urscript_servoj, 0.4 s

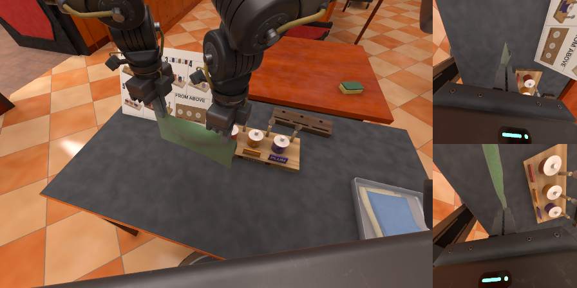R joints 124 11 -103 121 -67 25 145, 402 -67 242, 0 0 -100, 83 -55 0, 2. L joints 122 12 -111 98 -71 28 -128, 514 97 243, 0 0 -100, 83 -55 0, 2. Torso joints 658. Base. Head -7 53. Camera 124 -9 586, 60 -7 -80, -12 -99 0
servoj([2.1623, 0.1943, -1.7900, 2.1147, -1.1742, 0.4385, 2.5311]) # right
rq_move(250) # right
servoj([2.1222, 0.2058, -1.9447, 1.7190, -1.2364, 0.4931, -2.2290]) # left
rq_move(250) # left
set_torso([0.658])
set_base([0.000, 0.000, 0.0000])
set_head([-0.1208, 0.9192])

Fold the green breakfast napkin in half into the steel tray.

servoj([2.1622, 0.1978, -1.7900, 2.1184, -1.1742, 0.4376, 2.5316]) # right
rq_move(247) # right
servoj([2.1218, 0.2040, -1.9447, 1.7179, -1.2365, 0.4931, -2.2287]) # left
rq_move(248) # left
set_base([0.000, 0.000, -0.0686])
